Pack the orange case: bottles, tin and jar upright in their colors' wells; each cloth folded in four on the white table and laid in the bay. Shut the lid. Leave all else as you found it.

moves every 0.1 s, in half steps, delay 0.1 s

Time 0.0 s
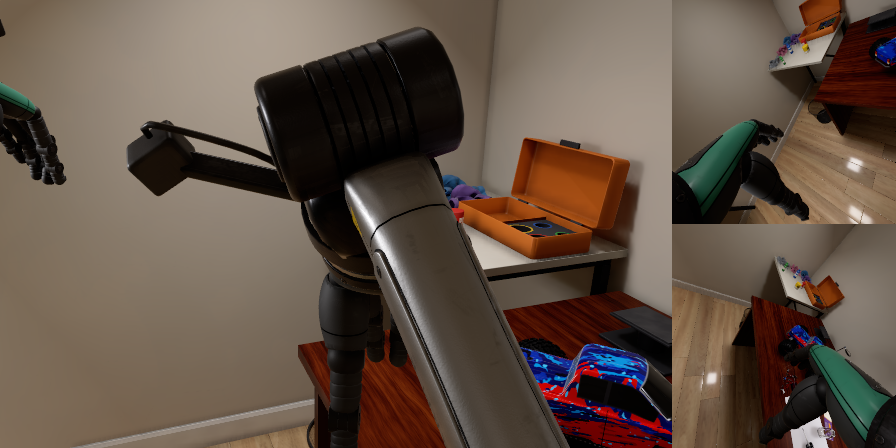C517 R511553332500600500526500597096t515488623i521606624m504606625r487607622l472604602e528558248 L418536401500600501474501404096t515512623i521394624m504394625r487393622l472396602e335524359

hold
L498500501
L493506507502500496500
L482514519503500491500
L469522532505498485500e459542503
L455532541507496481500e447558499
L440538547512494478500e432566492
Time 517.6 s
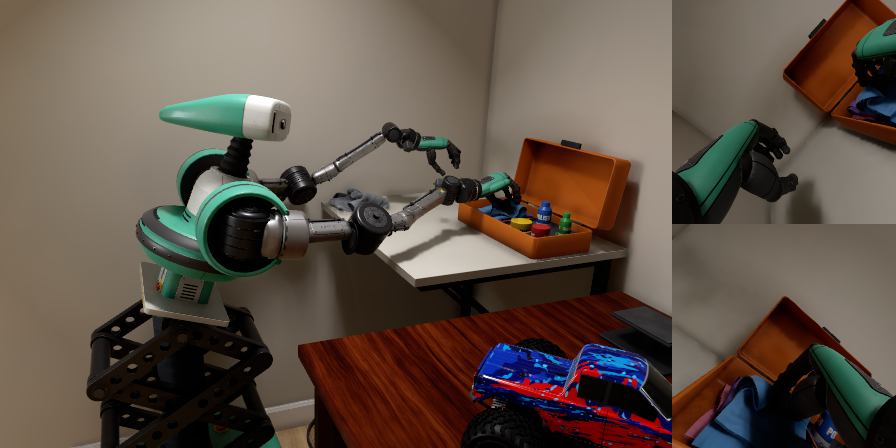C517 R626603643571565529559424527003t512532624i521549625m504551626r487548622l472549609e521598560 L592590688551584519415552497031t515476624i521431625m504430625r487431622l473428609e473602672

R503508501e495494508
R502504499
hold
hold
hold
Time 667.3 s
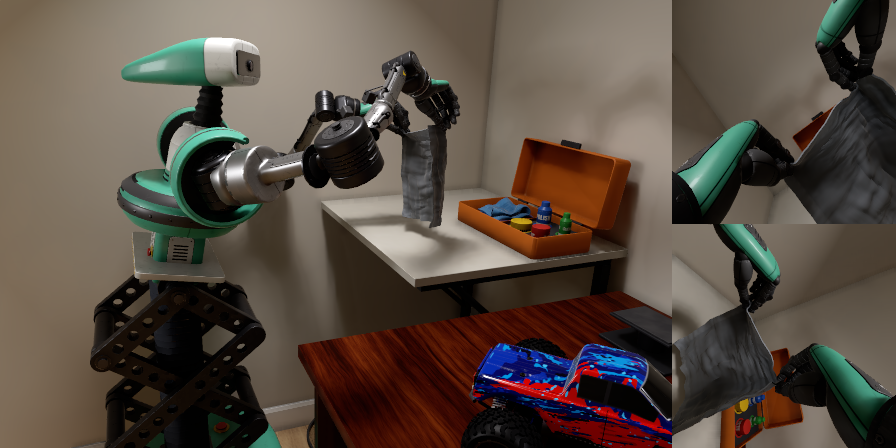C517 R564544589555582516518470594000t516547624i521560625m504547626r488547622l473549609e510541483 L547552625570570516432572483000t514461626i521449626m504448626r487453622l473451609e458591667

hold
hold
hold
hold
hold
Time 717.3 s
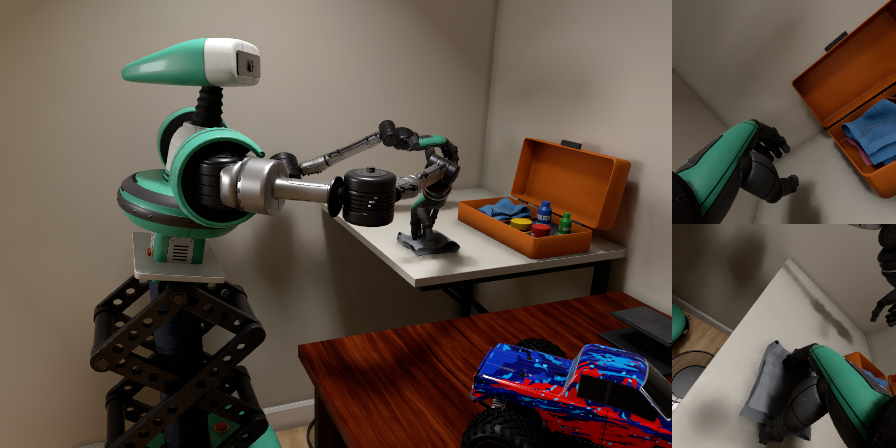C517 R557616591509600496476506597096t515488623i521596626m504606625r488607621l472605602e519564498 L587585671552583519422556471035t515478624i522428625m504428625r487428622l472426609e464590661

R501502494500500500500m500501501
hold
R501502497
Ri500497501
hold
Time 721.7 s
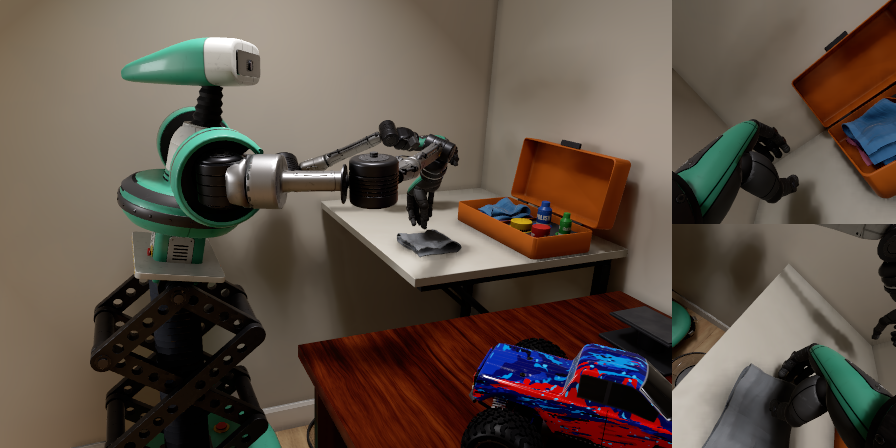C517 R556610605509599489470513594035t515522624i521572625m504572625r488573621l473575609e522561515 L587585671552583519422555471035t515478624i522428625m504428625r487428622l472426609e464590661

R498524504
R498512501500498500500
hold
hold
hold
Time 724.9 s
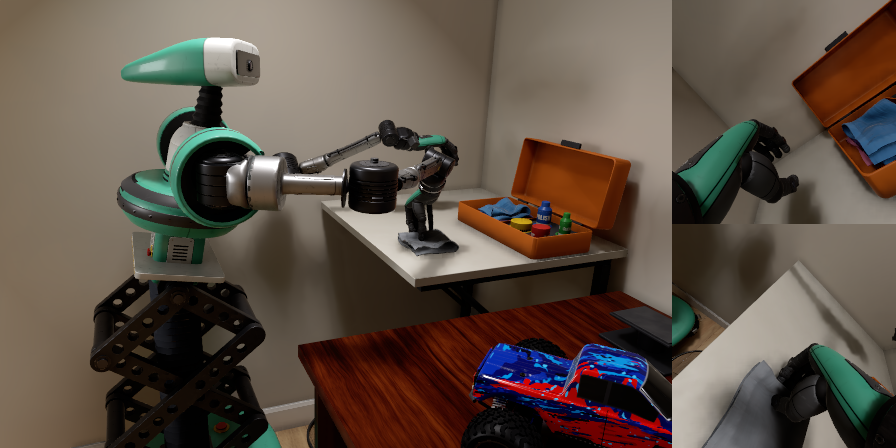C517 R555618606509599489466513593011t515528625i521556626m503553626r488554622l472551610e522563517 L587585671552583519422556471035t515478624i522428625m504428625r487428622l472426609e464590661

Ri500494500r500495500
Ri500493498r500495500
Rt500508498i500495498
Rt501514497i500495498m500495498
Rt501517496i500495498m500495497
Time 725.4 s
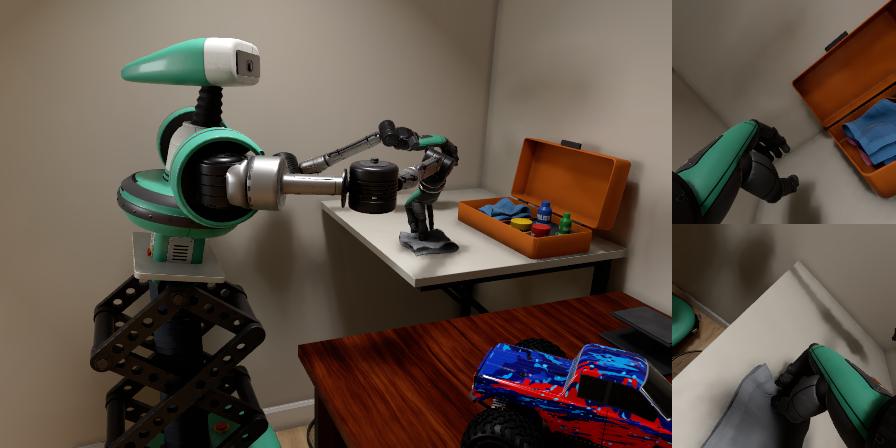C517 R555618606509599489466513593007t515528625i521549625m504550626r488548622l472549610e522563517 L587585671552583519422556471035t515478624i522428625m504428625r487428622l472426609e464590661

hold
Rt501517496m501494497
Ri499495498
hold
hold
Ri499494498
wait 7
R500508500
hold
hold
hold
hold
R499506498
hold
hold
R501498497
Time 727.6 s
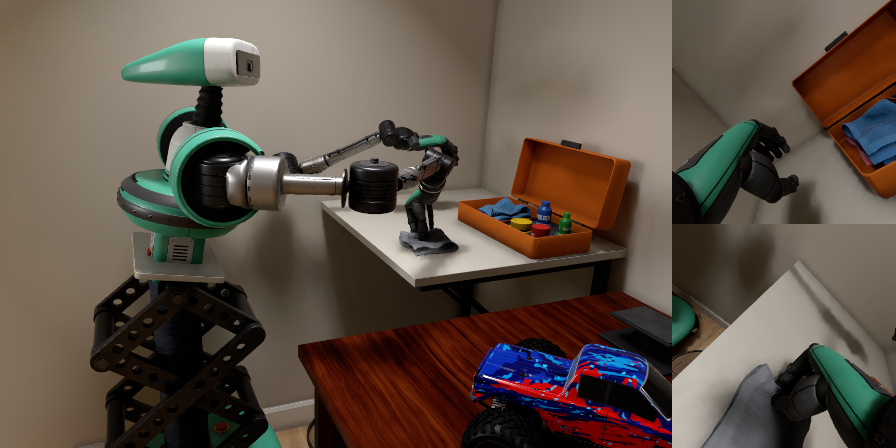C517 R555618606509599489466513593006t515529625i521550626m504550626r488547622l472549610e522563517 L587585671552583519422556471035t515478624i522428625m504428625r487428622l472426609e464590661

R502486496
R502472496502500499500
R503460493503502498500
R502450492509508496500
R503446491516516495500
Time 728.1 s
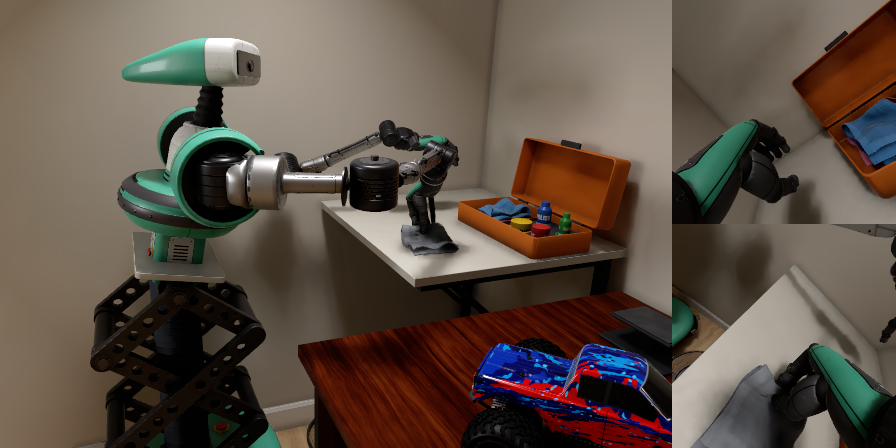C517 R556609605511599492468511594005t515530625i521550626m504550626r488547622l472549610e522561513 L587585671552583519422555471035t515478624i522428625m504428625r487428622l472426609e464590661

R503444491518520495500e494482451
R503448491518518495500e493482457
R503460493516516495500
R504470495514514496500
R502484496509510496500
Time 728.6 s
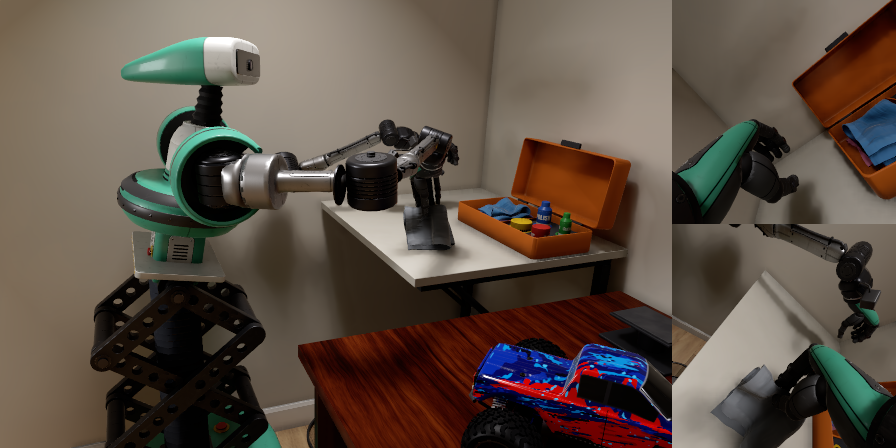C517 R557598604515599504483498598005t514530625i521550626m504550627r488547622l472549610e521558504 L587585671552583519422556471035t515478624i522428625m504428625r487428622l472426609e464589661

R502490499506506498500
hold
R499498498
hold
hold
R500500500
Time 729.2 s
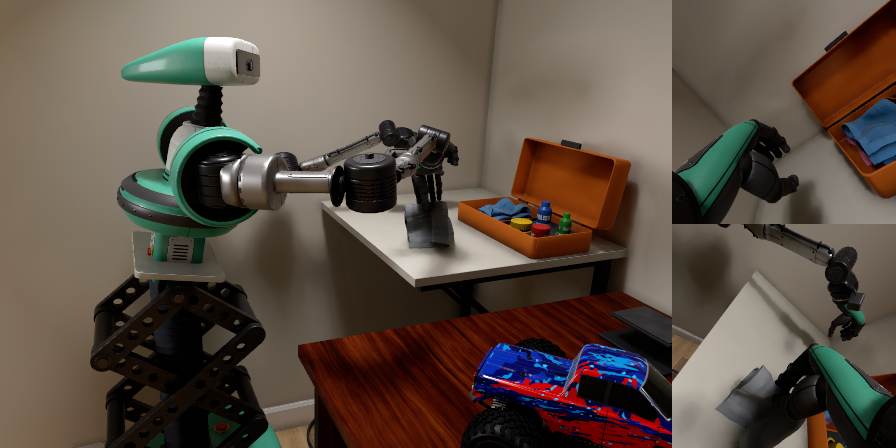C517 R558596603516598508486495599005t514530625i521550626m504550627r488547622l472549610e520557501 L587585671552583519422556471035t515478624i522428625m504428625r487428622l472426609e464589661

hold
R501496502502504499500 L499500503
R502490503503508498500 L501500504
R505484504505512497500 L500500507500502500500
R506482506507516496500 L501500509
R509476506509522492500 L502500513503502501500
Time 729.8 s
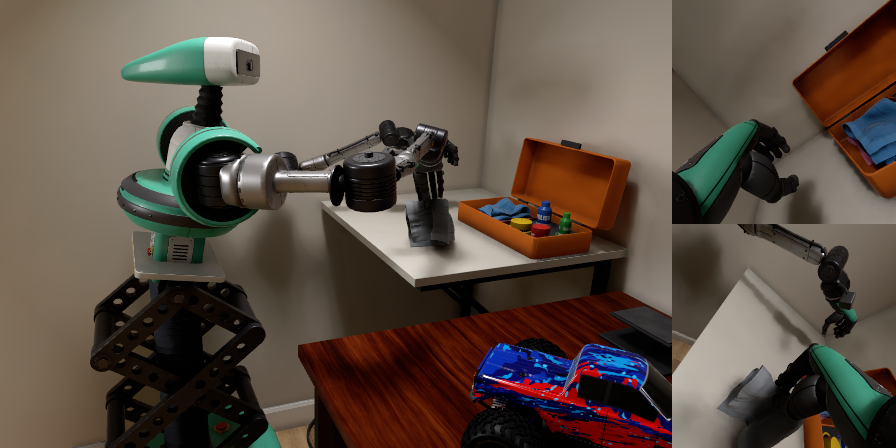C517 R559594604518598509493492599005t514530625i521550626m504550627r488547622l472549610e520557500 L587585672552583519422555472035t515478624i522428625m504428625r487428622l472426609e463589661

R511472510511528491500 L501500516503504501500
R512472511512530492500 L501500516503504501500
R512474511512530492500e497478495 L503500515503504501500
R512474511512528492500e496476498 L502502513e498492508
R513476513512528492500 L502502513503504501500
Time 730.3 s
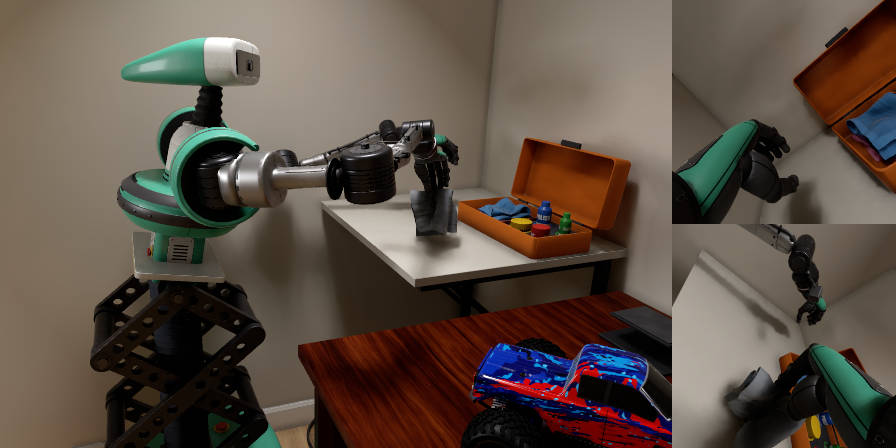C517 R562587607528595513520481596005t513530625i521550625m504550627r488547622l472549610e518552497 L588586676552583519420555476035t515478624i522428625m504428625r487428622l472426609e463588663

R513478513512528492500 L503500512503504501500
R512482514512528492500 L503504512501504502500
R513480513514528493500 L503502512503504501500
R513482513517528493500 L502502513503506501500
R510484512518528495500 L502504511504506502500
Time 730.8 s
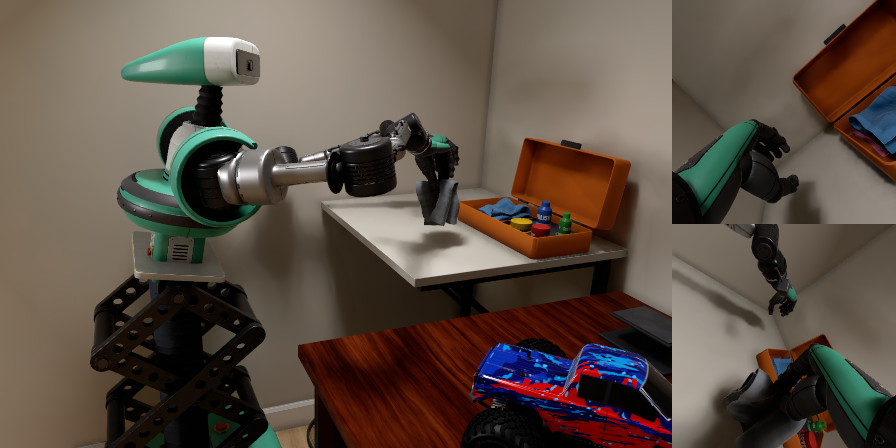C517 R566582611537591516542468585005t513530625i521550625m504550627r488547622l472549610e519550499 L589587680552583519419555481035t515478624i522428625m504428625r487428622l472426609e463585664

R509484513517528496500 L503502512502504503500
R510484515517526496500 L504502509501504502500
R513486516517526496500 L504502509503506501500
R513486516518528495500e505502523 L504504509504506502500
R514486517518528495500 L503504512502506503500
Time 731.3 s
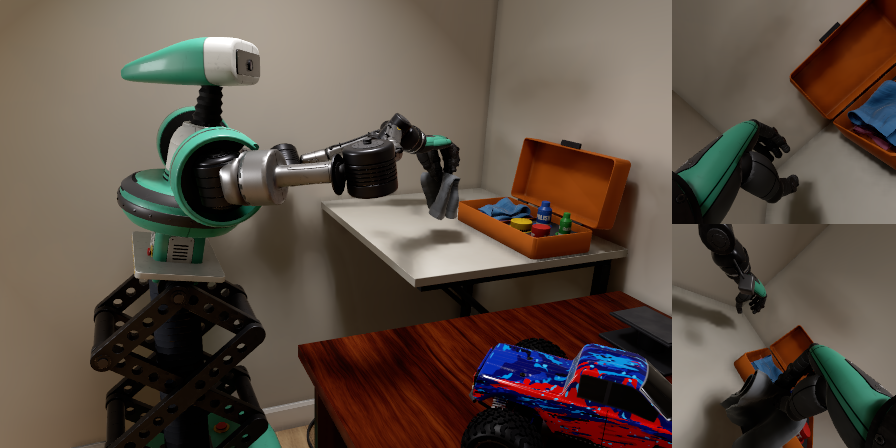C517 R570578615545587520560454566004t512530625i521549625m504550627r488547622l472549610e520551504 L590588683551584519417554486035t515478624i522428625m504428625r487428622l472426609e464583664

R516490518517526496500 L504504509503506501500
R519492518517526496500 L504502509503504501500
R522496519516526495500 L504504509503504501500
R528498520516524495500 L504504509503506501500
R541506526511518495500 L504506509504506502500
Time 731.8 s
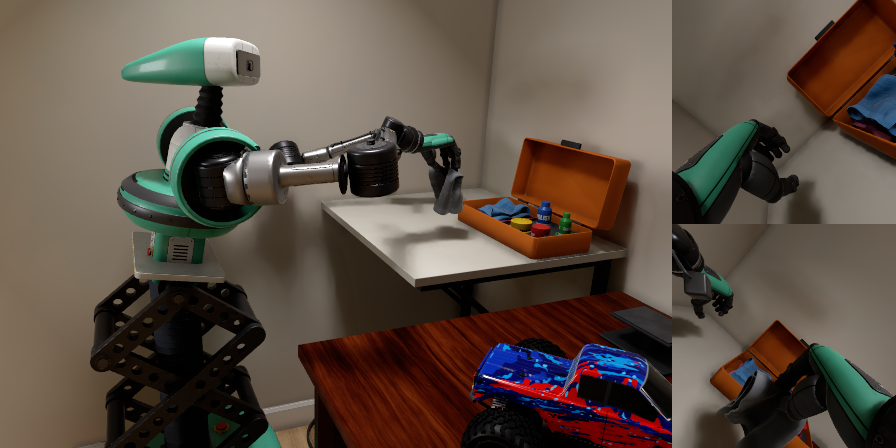C517 R576576621552582522571444542004t512530625i521549625m504550627r488547622l472549610e522554514 L591589686551584519416553491035t515478624i522428625m504428625r487428622l472426609e465581664

R551512531508510495500e502510547 L504502509503504501500
R552516528507506496500 L503502508503504501500
R546516523505504497500 L502504506503504501500
R533510517505504497500
R521504510 L500500500
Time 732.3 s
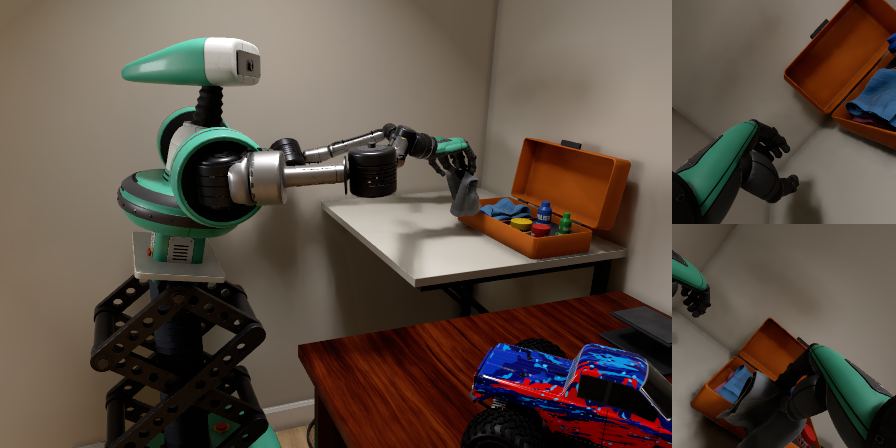C517 R589579628556579523572439534004t512530625i521549625m504550627r488547622l472549610e522557525 L592590687551584519415553495035t515478624i522428625m504428625r487428622l472426609e466579664

R509502503
hold
Rm500493497
hold
hold
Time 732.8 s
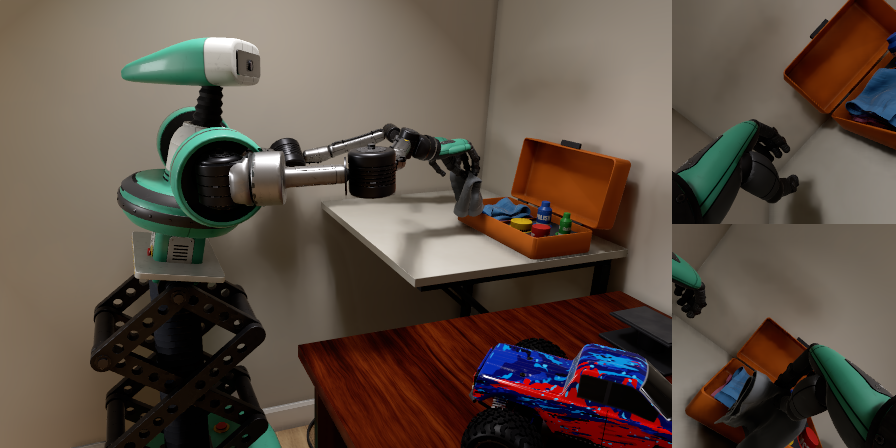C517 R590580628557579523572439533004t512530625i521549625m504550627r488547622l472549610e522558525 L592590687551584519415553495035t515478624i522428625m504428625r487428622l472426609e466579663

hold
hold
hold
hold
hold
hold
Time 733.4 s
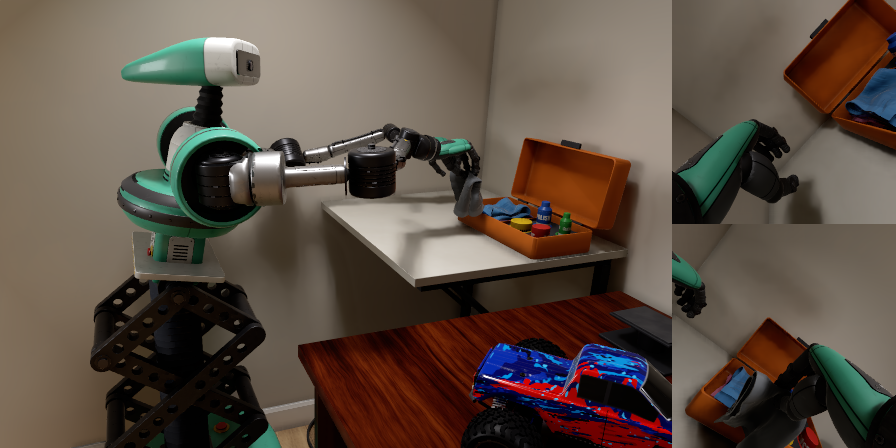C517 R590580628557579523572439533004t512530625i521549625m504550627r488547622l472549610e522558525 L592590687551584519415553495035t515478624i522428625m504428625r487428622l472426609e466579663

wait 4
R505500504 L501498502
R514502507501500497500 L503498501
R522506512502500496500 L504498499
R530508516502500496500 L504498499499502503500
R539512520503500493500 L506496501
R549516520503500491500e492510543 L507494503
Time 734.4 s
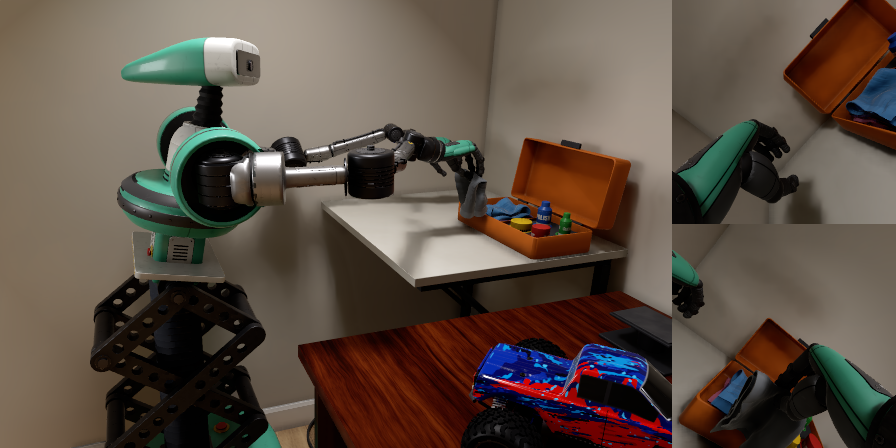C517 R596581632559577524570437532004t512530625i521549625m504550627r488547622l472549610e521560531 L593590688550585518414552496035t515478624i522428625m504428625r487428622l472426609e468577662

R552520521503500491500 L508496502
R552518521503500491500 L510496501
R544520516503502493500 L508498502499500503500
R535516513503502493500 L504496502
R522510507503500493500 L503496501
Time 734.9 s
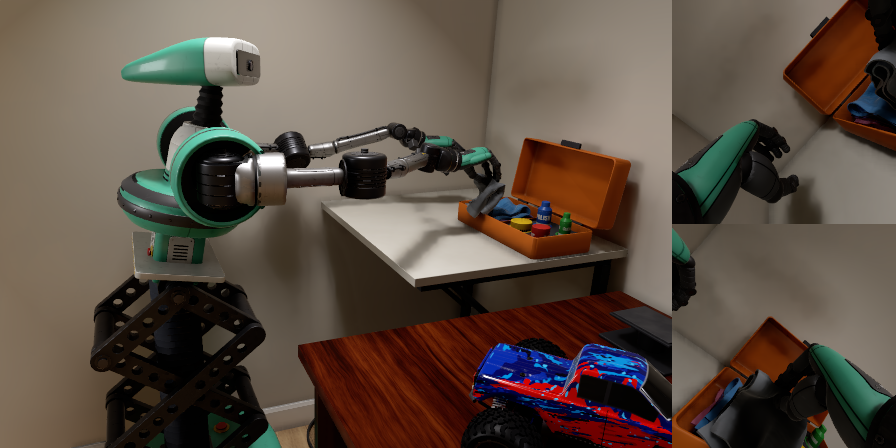C517 R608586637563573526566432530004t512530625i521549625m504550627r488547622l472549610e518564543 L595589689549585518414551496035t515478624i522428625m504428625r487428622l472426609e470573659

R512508504
hold
hold
hold
R500498500
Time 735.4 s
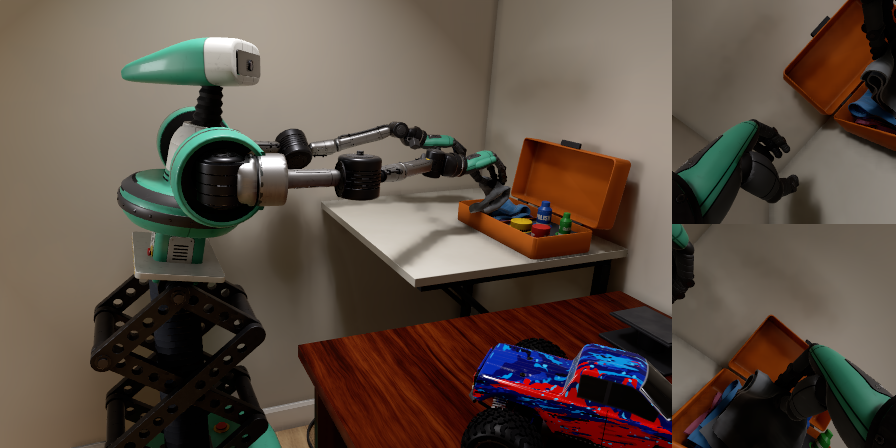C517 R612588638565571526565430530004t512531625i521549625m504550627r488547622l472549610e516566547 L596589689549585518414550496035t515478624i522428625m504428625r487428622l472426609e471572659

R500496500 L500496500
Re505500497 Le500506507
R500496500e511506491 L499496498e499518513
R500498500e516514487 L500498500e499530517
Re519516485 Le502532518
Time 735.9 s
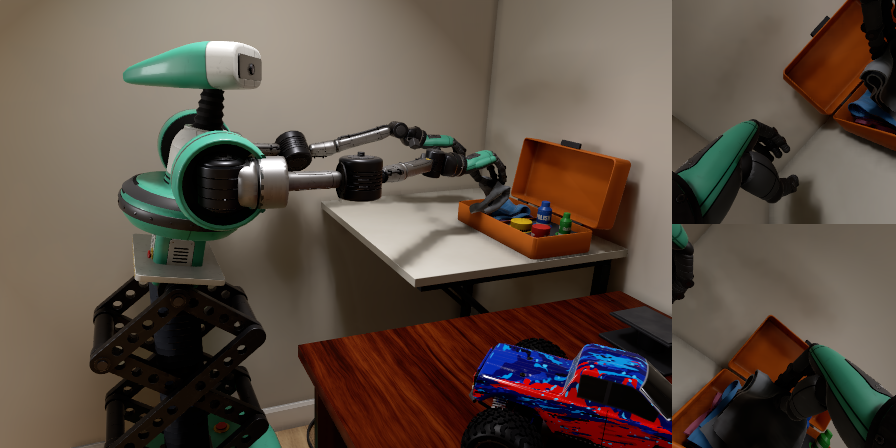C517 R611588638565571527564430530004t512531625i521549625m504550627r488547622l472549610e518567546 L596588689549585518414550496035t515478624i522428625m504428625r487428622l472426609e471575661

Re521518484 Le503536519
R498494501e521520484 L498492501e504538521
Re522524486 Le506542520
Re522528486 Le508542519
Re523528487 Le509540518
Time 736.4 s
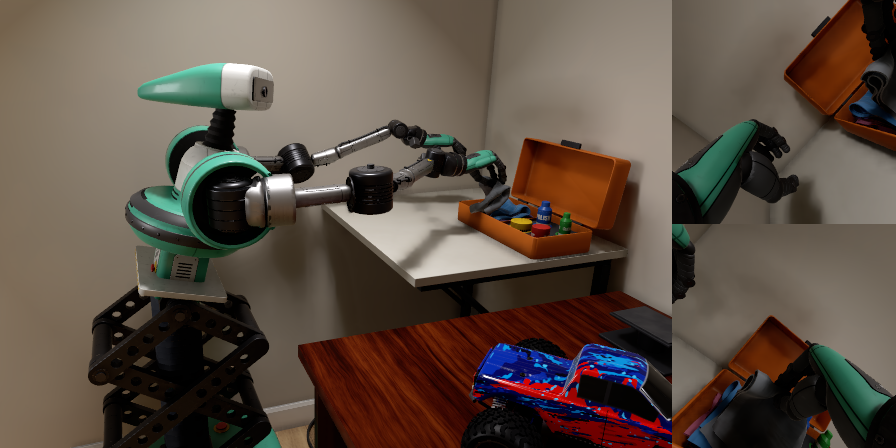C517 R612588638565571526564430530004t512531625i521549625m504550627r488547622l472549610e522572543 L596588689549585518414550496035t515478624i522428625m504428625r487428622l472426609e472583665

R500496500e520526490 L501496497e511536517
R499498498e518524491 L499498498e510534515
R498498501e516522495 L498498501e509528511
Re512520497 L500498500e508522509
R500500500 L500500500e506516506
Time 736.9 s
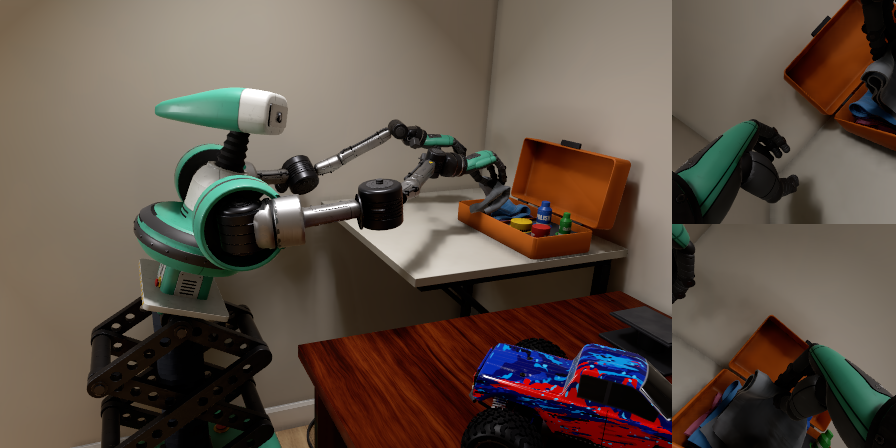C517 R612587638566571526564429530004t512531625i521549625m504550627r488547622l472549610e528580540 L596588689549585518414550496035t515478624i522428625m504428625r487428622l472426609e475594670

L499502498e504512502
hold
hold
hold
hold
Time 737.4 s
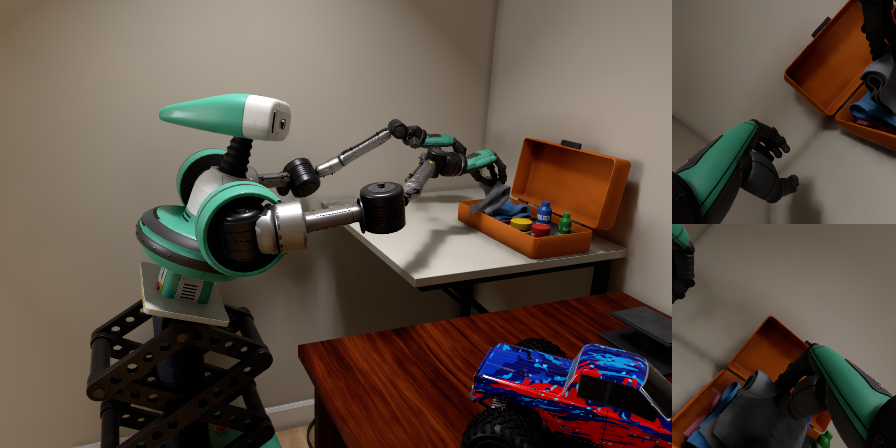C517 R612587638566571526564429530004t512531625i521549625m504550627r488547622l472549610e529581540 L596588689549585518414551496035t515478624i522428625m504428625r487428622l472426609e476595670

R500502500 L500502500
hold
R500500500
R506502501503500501500
R512508504503502501500
R516512506503502498500
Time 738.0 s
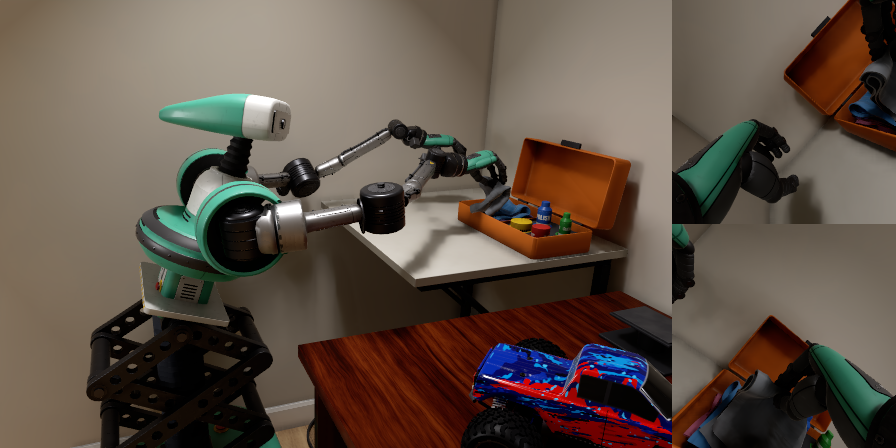C517 R613588638565571527564429529004t512531625i521549625m504550627r488547622l472549610e528581541 L596589688549585518414550496035t515478624i522428625m504428625r487428622l472426609e476596670

R520514508503502498500
R525518510503502498500
R531522511505504497500
R534526511507504496500 L500500500
R532528512507504496500
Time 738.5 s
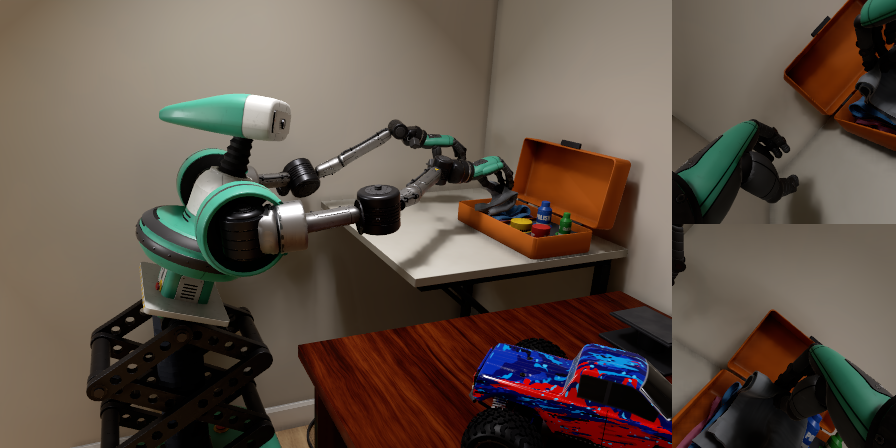C517 R619592641567569527564427526004t512531625i521549625m504550627r488547622l472549610e527584548 L596589689549585518414550496035t515478624i522428625m504428625r487428622l472426609e476596670

R528530510507504496500
R523528509507504496500
R517526508
R510520505502502496500
R506516501
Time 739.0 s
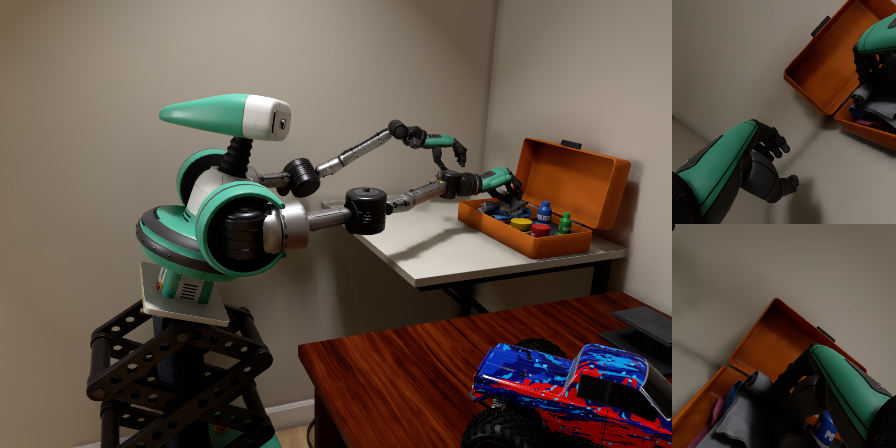C517 R626600644570565529562424520004t512531625i521549625m504550627r488547622l472549610e518589565 L596589689549585518414550496035t515478624i522428625m504428625r487428622l472426609e476596670

hold
hold
hold
hold
hold
Ri499495498m500494497e494500506
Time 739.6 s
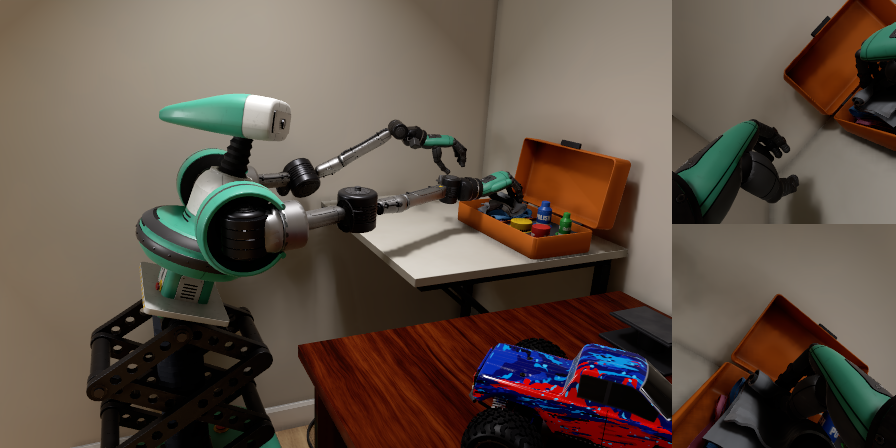C517 R627602644571564529562424519004t512531625i521549625m504550627r488547622l472549610e516590567 L596589689549585518414550496035t515478624i522428625m504428625r487428622l472426609e476596670

Rt504508498i500502500m500501498r499507500l499505500
R500496500t503500499i500512501m500512500r499518502l498517501e504498495
R499492498t503495499i500518500m501515499r500518500l499519501e510498486
R501492497499500498500t502493500i500517500m501514499r501511499l501513500e506498491
R500490500i500511498m501509498r501507499l501506499e501498497
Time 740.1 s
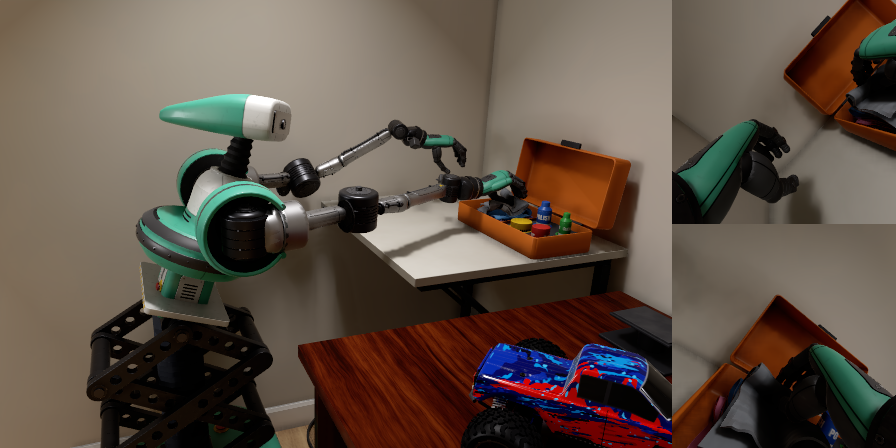C517 R627601644571564529562424519018t515529624i521562626m504563626r487564623l471566611e516590567 L596589689549585518414550496035t515478624i522428625m504428625r487428622l472426609e476596670

R500492500501498497500t500498500i500504499m500504499l502504499e502498496
R500494500501498497500l501503499e506498491
R499494498e508498490
Re506500491
R500498500
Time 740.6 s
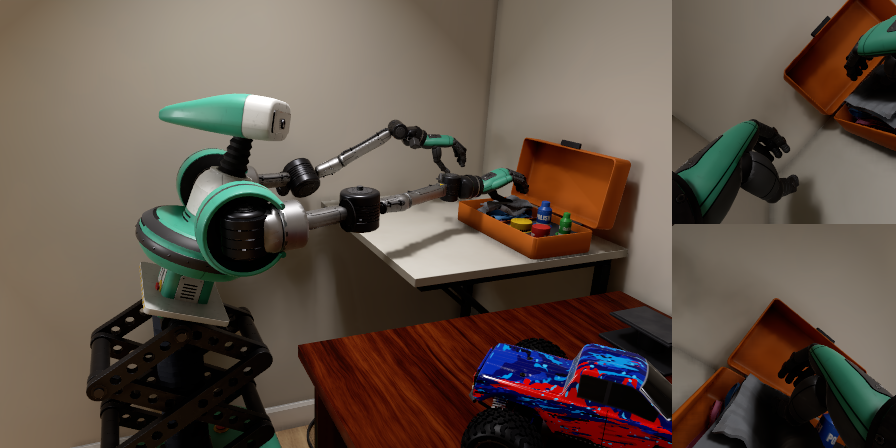C517 R627600644572563529560423520028t515525624i521569625m504569625r488569622l473571609e518589565 L596589688549585518414550496035t515478624i522428625m504428625r487428622l472426609e476596670

hold
hold
hold
hold
hold
R499488498497500499500
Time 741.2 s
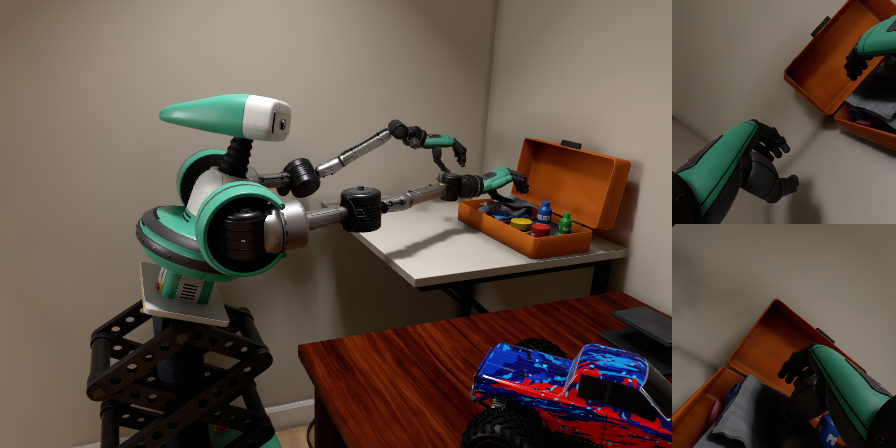C517 R627600644572563529560423520028t515525624i521569625m504569625r488569622l473571609e518589564 L596589689549585518414550496035t515478624i522428625m504428625r487428622l472426609e476596670

R499474498497498499500
R498460497496498501500
R495454496494496502500
R486446490493494504500
R476442482491494508500
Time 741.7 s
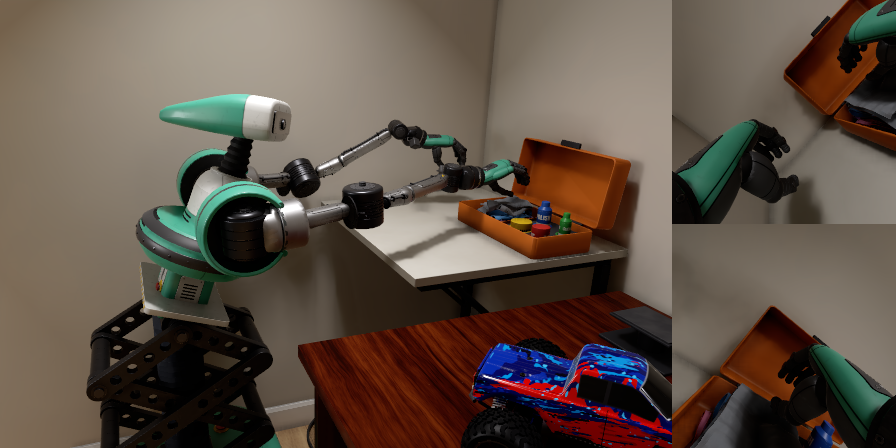C517 R627592644571564528560423523028t515525624i521569625m504569625r488569622l473571609e520585562 L596589689549585518414550496035t515478624i522428625m504428625r487428622l472426609e476596670

R468450473491494508500
R463464472490494507500
R470478476493496504500
R481488486496498505500
R491496494
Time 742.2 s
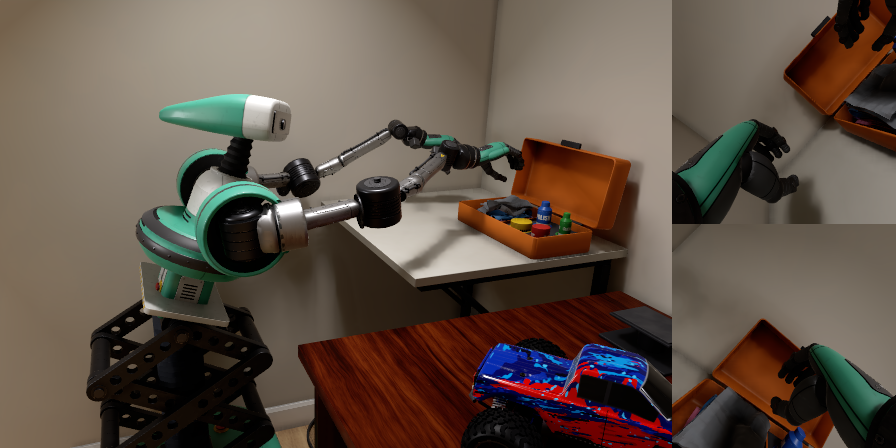C517 R618581637566570526562429532028t515525624i521569625m504569625r488569622l473571609e528578543 L596589688549585518414550496035t515478624i522428625m504428625r487428622l472426609e476596670

R496498498
hold
hold
Ri500500501
Rt515504501i501512502m500505502r500501500
Rt539524492i502533498m500522504r499512502l499504500
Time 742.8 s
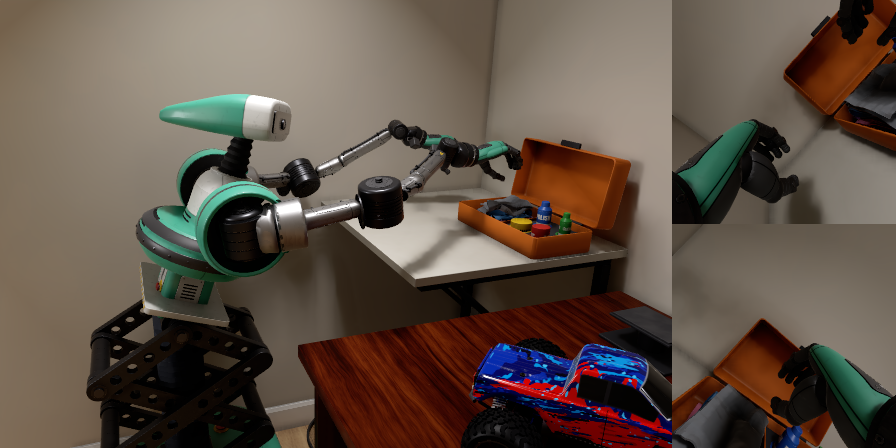C517 R618581636565571526563430533029t515525624i521569625m504569625r488569622l473571609e528578542 L596589689549585518414550496035t515478624i522428625m504428625r487428622l472426609e476596670

Rt550544477i504557485m500555498r497534501l494518498
Rt536558461i505556475m500569483r496559488l490536490
Rt503559455i504538477m500559473r496556479l490542480
Rt487540469i502518485l494532479
Rt491518484i501508492r499514489l498516487
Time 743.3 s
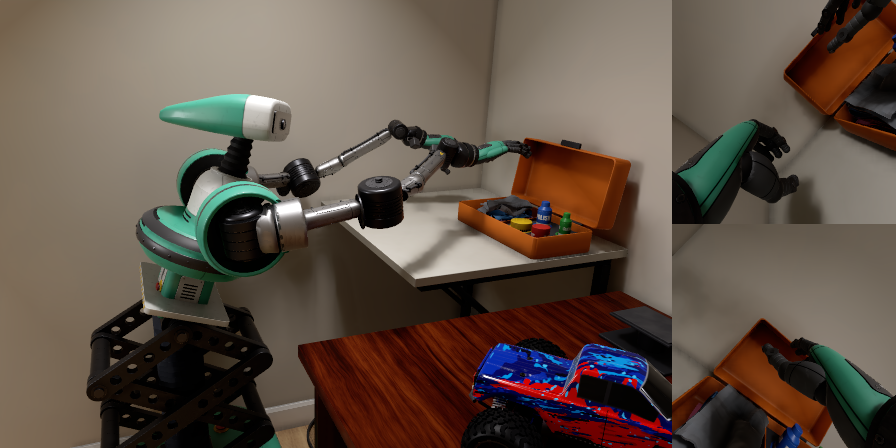C517 R618581636565571526563430533038t570584589i526635605m504641614r484625614l463605600e528578542 L596589689549585518414550496035t515478624i522428625m504428625r487428622l472426609e476596670

Rt494505497i500504495m501504496r499509491l499507493
R499498498499500498500t497501500
R499498496496500498500t497501501i500501499r500505495 L500498500
R498496494493500500500t498500502 L500496500502500499500
R499494491487502499500t500500501 L500492500501500497500
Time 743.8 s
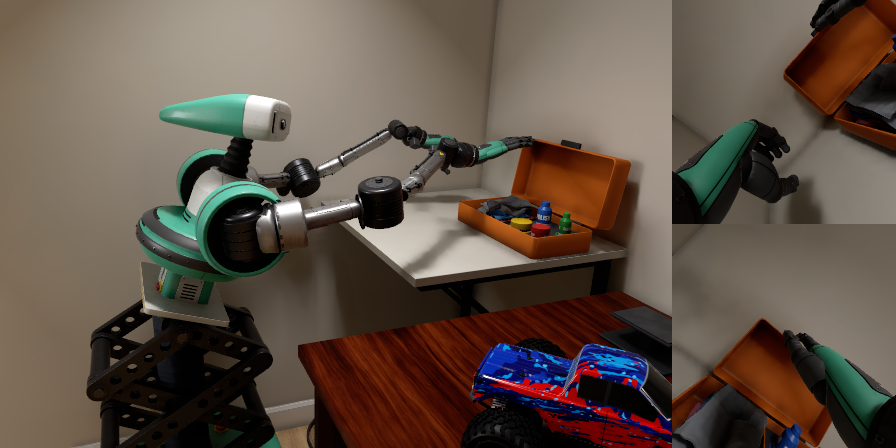C517 R618581636566571525563430534030t556604574i527643597m505654602r482645597l460623585e528578542 L596589689549585518414550496035t515478624i522428625m504428625r487428622l472426609e476596670

R500492488483502499500 L500490500501498497500
R500490481477504498500t501500499 L500490500501498497500
R499488477473504496500t500500499 L502488499499500496500
R501490476472504497500 L502486499501500494500
R502490477470504498500 L502486499501498494500
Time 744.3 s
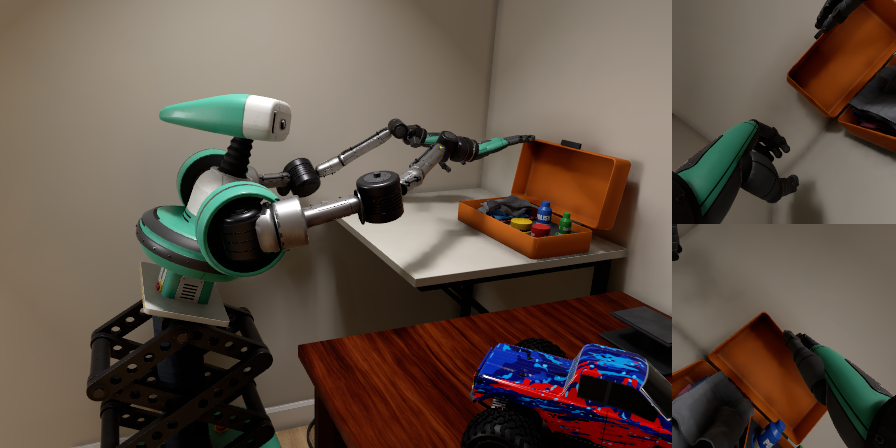C517 R618579631568573509562436546030t556604574i527643597m505654602r483645597l460623585e527574542 L596586689552584519415553495035t515478624i522428625m504428625r487428622l472426609e476595670

R502488477470506498500 L502488499
R502490477471506495500 L502488499501498497500
R502490477471504495500 L502486499501498494500
R503490479470504498500 L502486499
R503490479470504498500 L503488501499500496500
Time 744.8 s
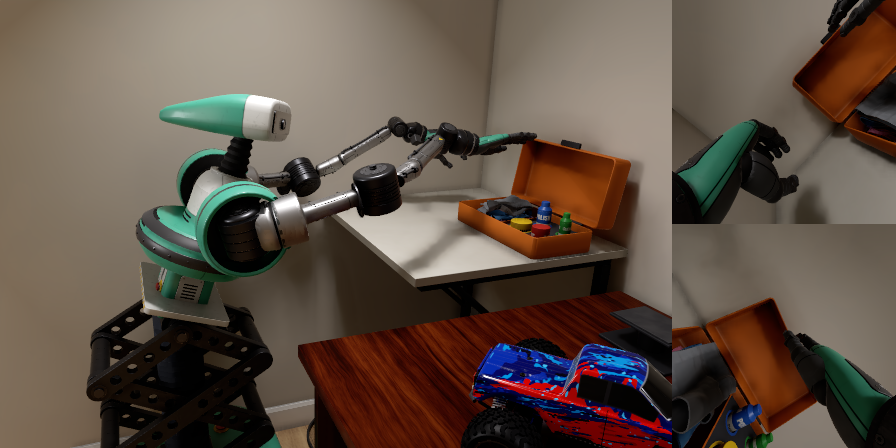C517 R619576624571569486562449559030t556603574i527643597m505654602r483645597l460623585e525571545 L597583689555581520418557494035t515478624i522428625m504428625r487428622l472426609e476595670

R503490479471504495500 L503488501501500494500
R504492481471504495500 L502488499502498496500
R506492480471506495500 L502486499502498496500
R507492478471504493500 L502486499499498496500
R507494478473502489500e499490498 L503488501499498496500
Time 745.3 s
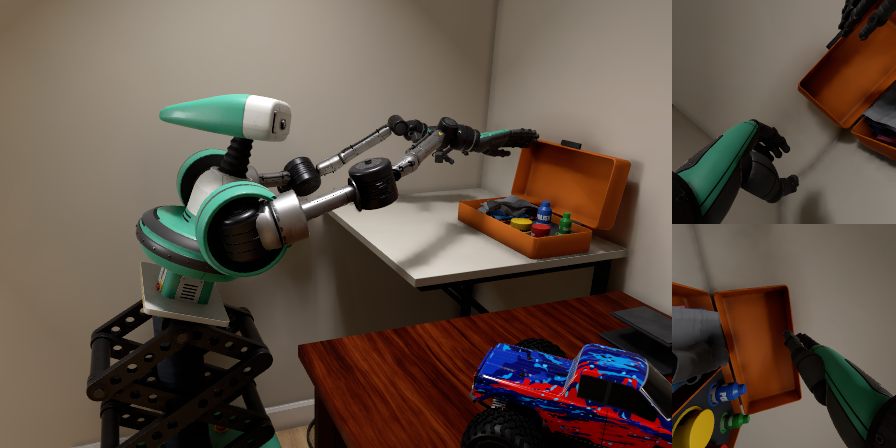C517 R621574618572559465563464569030t556603574i527643597m505654602r483645597l460623585e523569548 L598579689557579522420560494035t515478624i522428625m504428625r487428622l472426609e476594669

R507494478473502489500 L503488501501498494500
R507492478472502487500 L502486499
R508496480472502487500 L500490500501500497500
R510496479474502486500 L503488501499500496500
R509494477474504486500 L503488501501498494500
